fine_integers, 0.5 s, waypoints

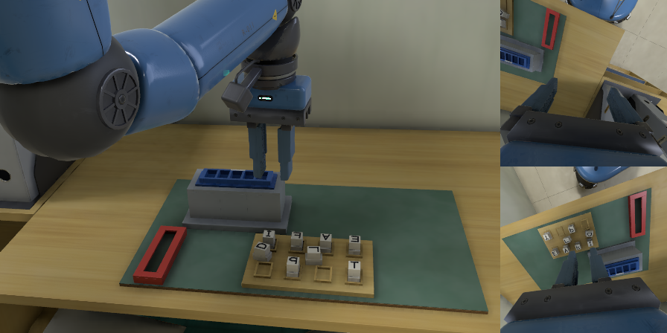R 413 -386 167, 0 0 -100, 27 96 0, 25. L 526 -71 259, 0 0 -100, 0 100 0, 94. Camera -232 -376 518, 88 3 -48, 0 -100 -5
41290,-38648,16679,-4295,-31078,16,2539,52640,-7051,25878,8,-31415,0,9400

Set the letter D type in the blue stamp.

41390,-36743,6257,-7392,-30517,62,2539,52668,-7110,25859,7,-31414,-1,9400
